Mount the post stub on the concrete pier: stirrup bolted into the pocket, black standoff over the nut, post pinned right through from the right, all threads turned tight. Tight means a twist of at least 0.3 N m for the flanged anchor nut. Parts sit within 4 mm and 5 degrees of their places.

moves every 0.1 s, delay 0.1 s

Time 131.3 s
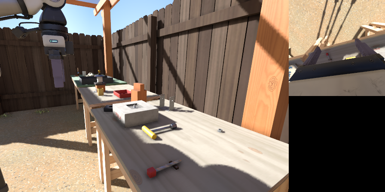C513 R434515360501600500457501590110e367492311

hold
B503499499
B510498497
B520496495
B531494493
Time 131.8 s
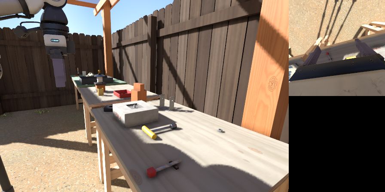C513 R437515360501600500457501590110e368492312

B541492490
B549490488
B556489486
B561487485
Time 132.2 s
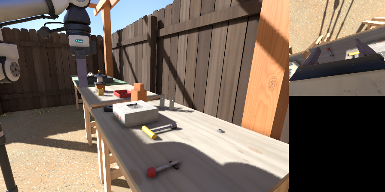C513 R454515360501600500460501592110e382492313

B565486484
B567486483
B568486483
B567486483
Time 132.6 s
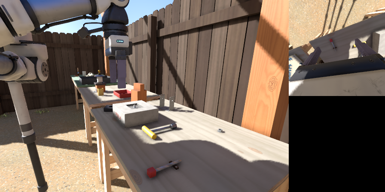C513 R481515358501600500464501593110e406492315

B564487484
B560488485
B554489487
B547490488
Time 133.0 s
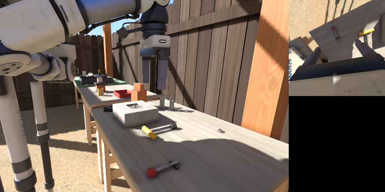C513 R507515355500600500469501595110e431492316

B538492490
B529494493
B519496495
B509498498
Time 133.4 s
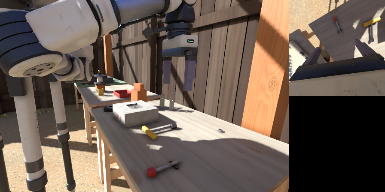C513 R522515353500600500471501596110e446492316

hold
hold
hold
hold
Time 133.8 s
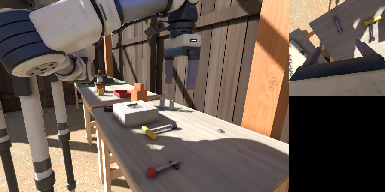C513 R522515353501600500471501596110e448492316

R501496502e499493501
R501492508e500484503
R503496521500498500500e502475506
R506505536500497500500e505471508
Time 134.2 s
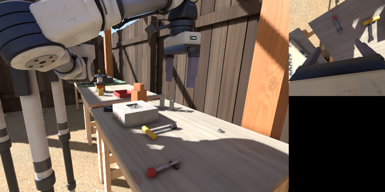C513 R523513355501600500471501596110e448489316

R508512550500496500500e519478510
R509515558500496500500e531489510
R510517562501495500500e538494512
R510517563501495500500
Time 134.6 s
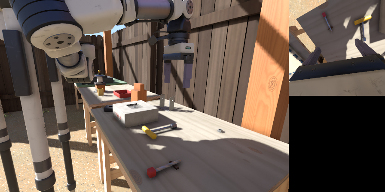C513 R526518377500600499465501594110e456480320

R510516563500495500500e549501519
R511516563500495500500e552506522
R511516563501495500500e550503527
R510516562501495500500
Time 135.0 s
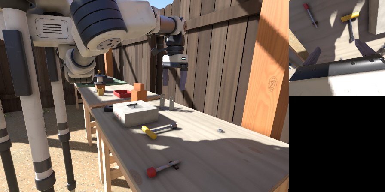C513 R529525404500600499458501591110e475480329

R510516562500495500500
R510516563500495500500
R511516563501496499500
R511516562501496499500
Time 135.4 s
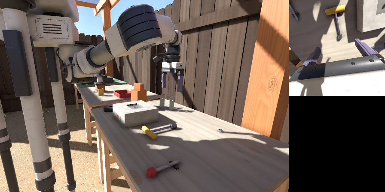C513 R532532431500600499452501588110e495480346

R511516562501495500500
R511516563500495500500
R511517563500495499500
R511517563501495499500
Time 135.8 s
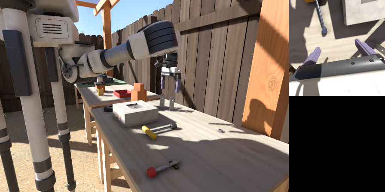C513 R536539457499600499446501584110e510482368

R511516562501495500500
R512516562501495500500
R512517563501495499500
R512516563501495499500
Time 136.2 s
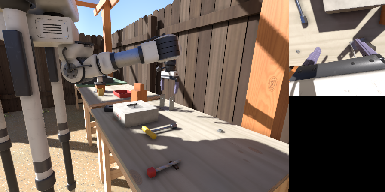C513 R539546484499600500440500580110e519487393

R511516562500495499500
R511516560500495499500
R510514554501496499500
R509512544501497499500
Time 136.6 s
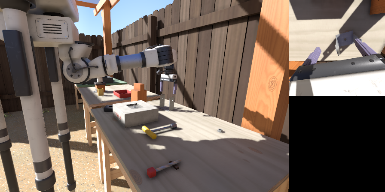C513 R542553510499600499435500576110e519493420

R507510529501498499500
R505509515
R504506505
hold
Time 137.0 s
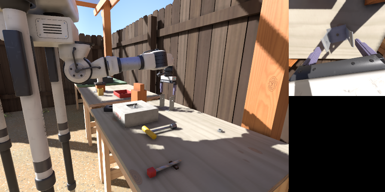C513 R544557521500600500433500574110e515497435

hold
hold
R499505500500499500500
R498512501
R499520502
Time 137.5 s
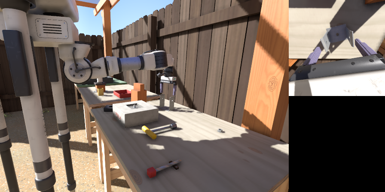C513 R544558521500600500432500574110e515498435

R500524502
R500522500
R500517499
R500508500
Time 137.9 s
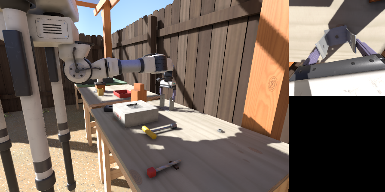C513 R543567522500600500432500573110e515502436

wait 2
R500500500500500500460
R500500500500500500460
R500500500500500500460
hold
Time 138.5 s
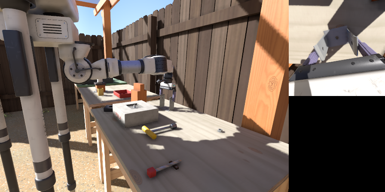C513 R543569522500600500432500573110e515503436

R500500500500500500460
R500500500500500500490
R500500500500500500490
R500500500500500500490
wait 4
R500494500
R500485500
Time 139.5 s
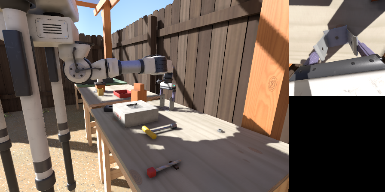C513 R543569522500600500432500573104e515503436

R499470499
R495458496500501500500
R486455488500502500500
R475460481500503500500
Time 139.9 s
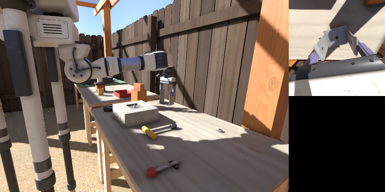C513 R542556521500600500433500574104e515498435

R462471470500504500500e506476459
R451481462500505500500e505478453
R446488458500506501500e502480451
R445489458500507501500
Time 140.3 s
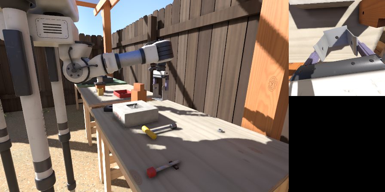C513 R526546507501600501438500578104e518488419

R445490457499507501500
R444490457499506501500
R444490457500506501500
R446491458500506501500
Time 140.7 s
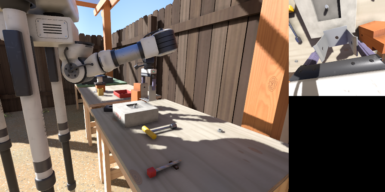C513 R503542488501600500445500584104e517481401

R452494463499506501500
R460498470499505501500e499507480
R475505481e504518489
R489510492500501500500
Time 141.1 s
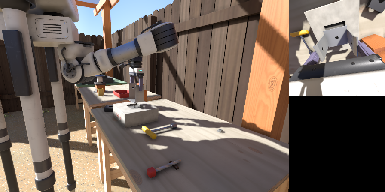C513 R485541473500600500452500588104e515478388

R497507498
R498502500
hold
R500499500
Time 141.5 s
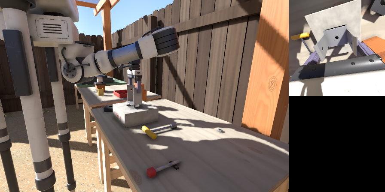C513 R484543472501600500452500588104e516481387

hold
R500503501501500500500
R500507501
R500510501
R500510501500499500500
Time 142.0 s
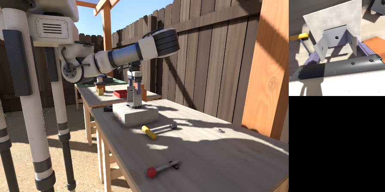C513 R484546472501600501452500588104e517482387

R500510500
R500509500
R500508500
R500507500
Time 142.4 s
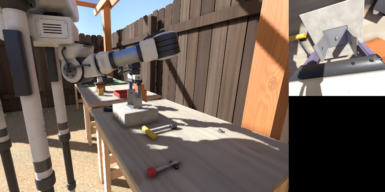C513 R484551472501600501452500588104e517485388

R500504500
hold
hold
R500499500
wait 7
R500500500500500500510
hold
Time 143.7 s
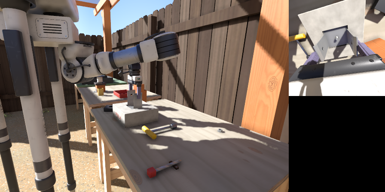C513 R484552472501600501452500588104e518485388

hold
hold
R500499500
R499494500
R499487500
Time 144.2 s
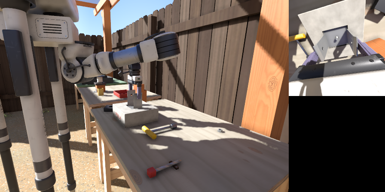C513 R484552472501600501452500588110e518485388

R500474500
R504466498500501500460
R516468493500505500460
R530479486500510500460
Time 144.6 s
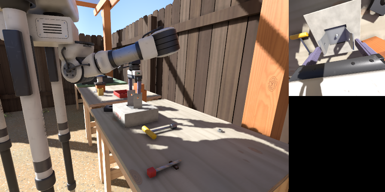C513 R485542472501600501452500588110e516481387

R544498480500514500500
R553515476500516500460
R557522475500517500460
R557523475500518500463
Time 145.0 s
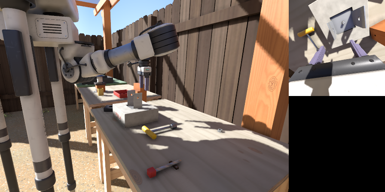C513 R502539465500600501469499595073e513482375

R557522475500518500500
R557522474500517499500
R557523474499517499500
R557523475499518499500
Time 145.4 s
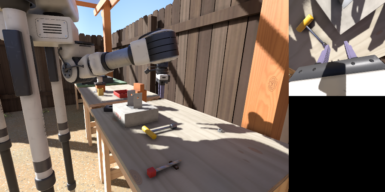C513 R526549455500600501494499600039e511489365

R557522475500518499500
R557522475500518499500
R557522475500517499500
R558523476500517499500
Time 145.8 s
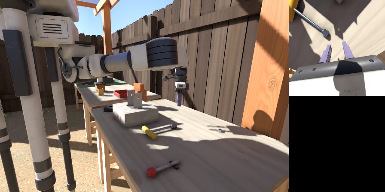C513 R551558445500600500521500598036e511494364

R558522475500518499500
R557522475500518500500
R557522476499517499500
R556521477499516499500
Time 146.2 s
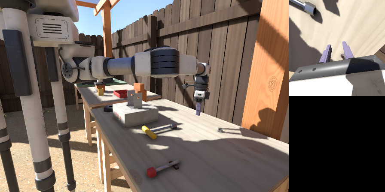C513 R575568435500600500545500589036e514501368

R549518480500515499500
R540515484500512499500
R526513491500508499500
R513510496
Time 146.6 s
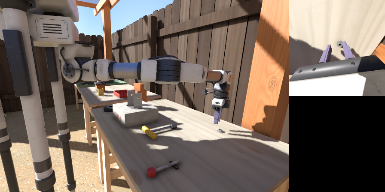C513 R596576427499600500563500578036e519508381

R505506499
R502501501499500499500
hold
hold
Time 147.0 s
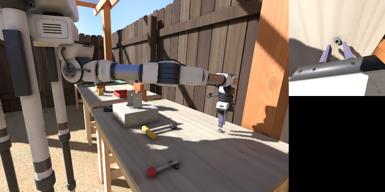C513 R599578425500600500565500576036e520510384

hold
R500501500
R500504500
R500507500501500500500
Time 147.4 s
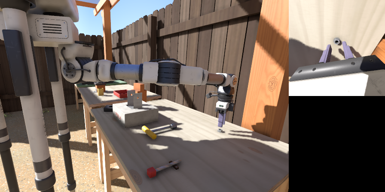C513 R599579426500600500565500576036e520509385

R500512500
R500516500
R500515501
R500511501
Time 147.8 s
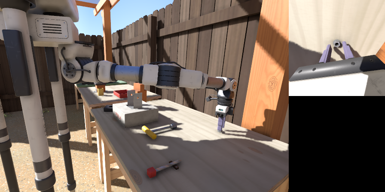C513 R599584426500600500565500576036e520512385

R500505500
hold
hold
R500500499500500500464
hold
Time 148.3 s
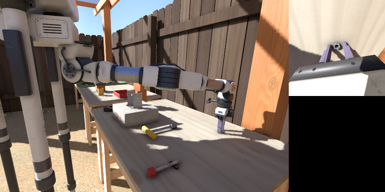C513 R599586426500600500565500576036e520514385

hold
hold
hold
hold
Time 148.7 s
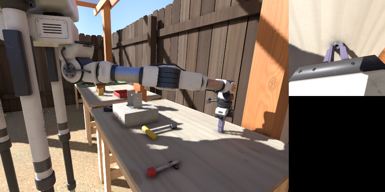C513 R599586426500600500565500576018e519514385

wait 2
R500495500
R500489500
R500479500
R500471500
R500467501
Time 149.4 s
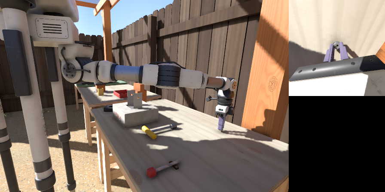C513 R599581426500600500565500576018e519511384

R500469501
R500477500
R500485500
R500493500
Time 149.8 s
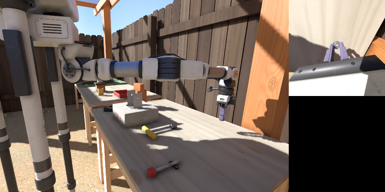C513 R599569426500600500565500576018e519505383

hold
hold
hold
B494504500
B484510500
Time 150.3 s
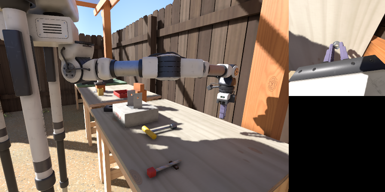C513 R599567426500600500565500576018e519504384

B473518500
B463525500
R499498500500500499500 B455530499
B449533499
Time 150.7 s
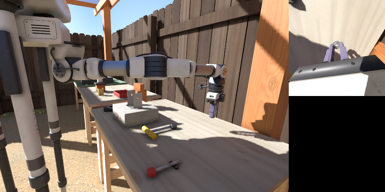C513 R585567430500600501565500576018e508504387

B447535499
B447535499
B450533499
R501501500 B455530500
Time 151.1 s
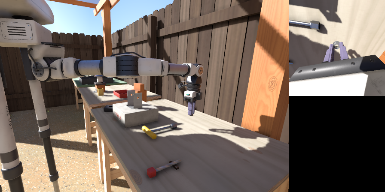C513 R559567437501600501566499575018e482504393

B463525500
B472518500
B483511500
hold
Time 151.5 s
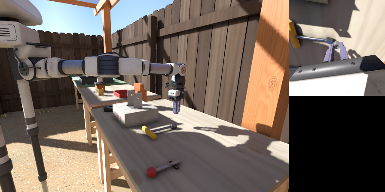C513 R543567442501600500566499575018e463504399

hold
hold
hold
hold
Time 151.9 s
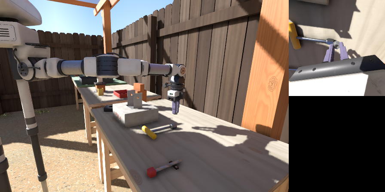C513 R542567442500600501566499575018e462504400

hold
hold
hold
R500494500
R499487500
